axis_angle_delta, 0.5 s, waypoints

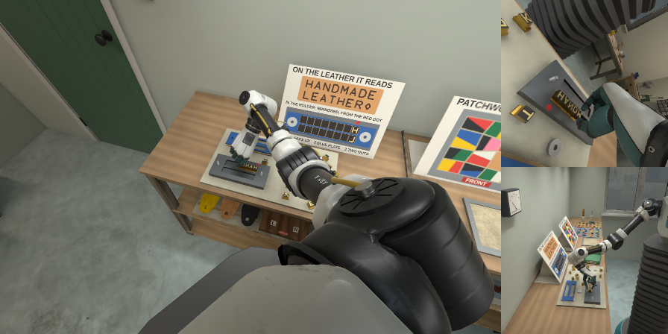R 469 -331 60, 28 23 -93, -57 82 3, 8, tips 14 32 124, 15 64 125, 7 45 63, -10 43 55, -22 42 51. Base. Head -38 55. Camera 49 -50 739, 45 -36 -82, -62 -78 0

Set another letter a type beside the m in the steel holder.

position: -1.0 -3.5 2.0; rotation: 0.00 -0.03 -1.00 15.4; gripper: 1.4; thumb: 0.1 -0.5 0.1; index: 0.0 0.3 0.1; middle: 0.0 -0.1 0.6; ring: 0.0 -0.4 0.7; little: 0.0 -0.2 0.5
base: 0.0 0.0 0.0
